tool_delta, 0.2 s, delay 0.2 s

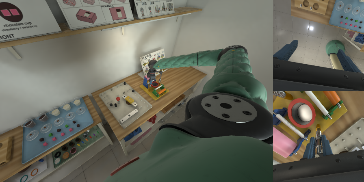R 151 677 753, 0 100 -1, 12 -1 -99, 18. L -848 237 -19, 0 100 0, 79 0 61, 110. Base. Head -38 47. Camera 830, 0 73 68, 100 0 0

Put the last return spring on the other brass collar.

R501500526500500500482 L500500500 B500500500 E501500
